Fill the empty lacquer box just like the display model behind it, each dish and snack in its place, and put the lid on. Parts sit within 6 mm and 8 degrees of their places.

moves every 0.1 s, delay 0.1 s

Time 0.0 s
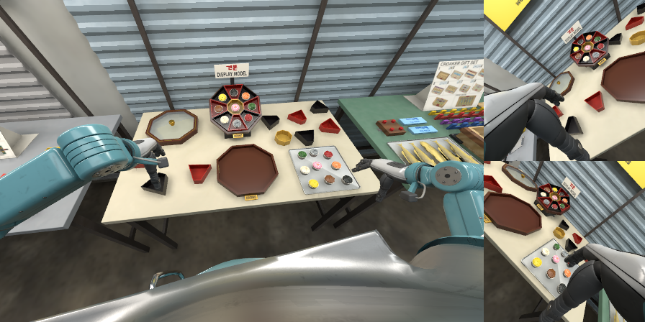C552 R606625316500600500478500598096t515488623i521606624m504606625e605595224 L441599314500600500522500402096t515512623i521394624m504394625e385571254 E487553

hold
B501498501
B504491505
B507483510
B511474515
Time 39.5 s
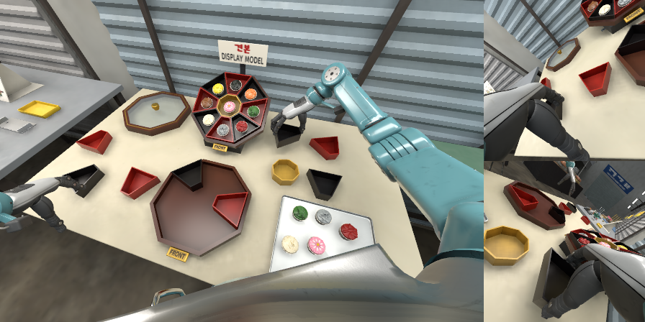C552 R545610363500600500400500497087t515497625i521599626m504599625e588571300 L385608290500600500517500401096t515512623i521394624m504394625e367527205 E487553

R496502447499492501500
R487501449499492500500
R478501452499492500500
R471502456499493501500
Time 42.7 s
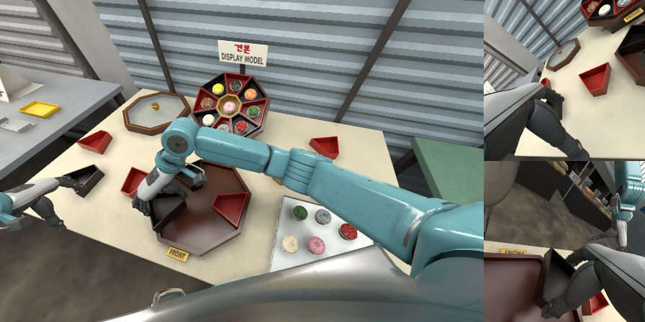C552 R447612293500600500411500454087t516496625i521598625m504598625e536579298 L385608290500600500517500401096t515512623i521394624m504394625e366527205 E487553

R500504500e501499501
R499509499e503498502
R500511499e503499502
R500511500e503500502
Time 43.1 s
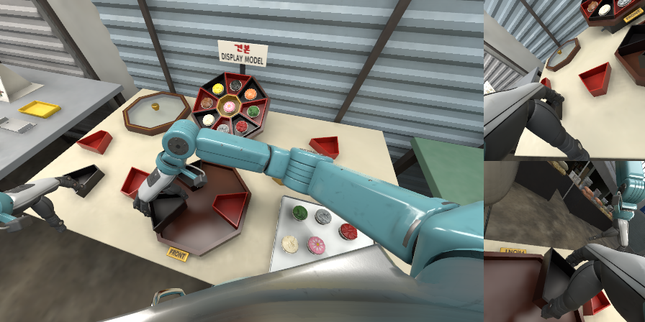C552 R447614293500600500411500454087t516496625i521598625m504598625e536579298 L385609290500600500517500401096t515512623i521394624m504394625e366527205 E487553

R500511501e502501500
R500511501
R499511499
R499511499
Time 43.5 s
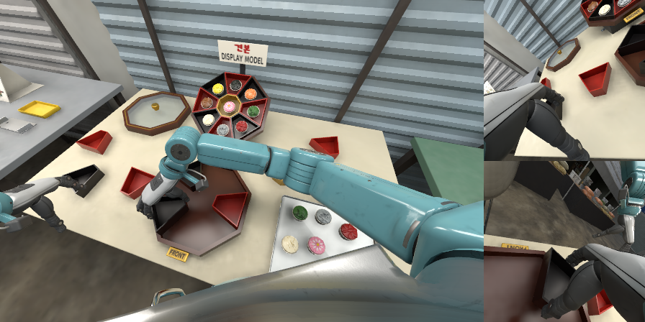C552 R447618293500600499411500454087t516496625i521598625m504598625e537580298 L385608290500600500517500401096t515512623i521394624m504394625e366527205 E487553

R498511499
R498510499t500523501i499484502m500491500
R499506499t500508501i500495501m500497500
Rt500499500i500501500m500501500
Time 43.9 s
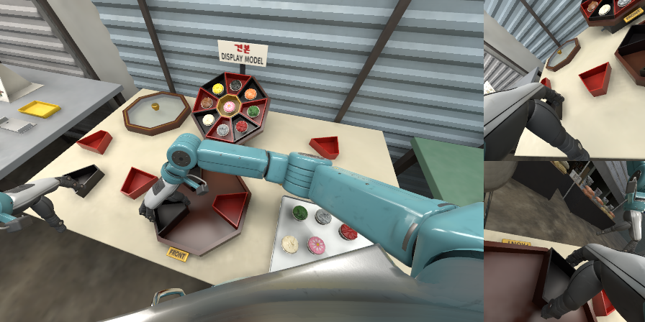C552 R446623293500600499411500454087t516496624i521598625m504598625e536581297 L385608290500600500517500401096t515512623i521394624m504394625e366527205 E487553

Ri500501500m500502500
Rt500499500i500502500m500502500
Rt500499500i500502500m500502500
Rt500496499i500504499m500505500
Rt500495499i500504499
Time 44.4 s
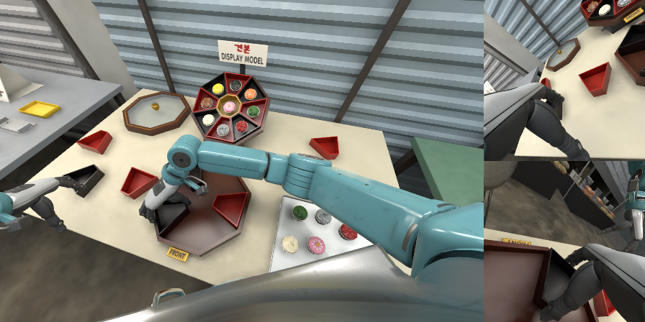C552 R446624293500600500411500454094t515493624i521601625m504601625e536582297 L385608290500600500517500401096t515512623i521394624m504394625e366527205 E487553

Rt500497499
Rt500499500i500501500
hold
hold
hold
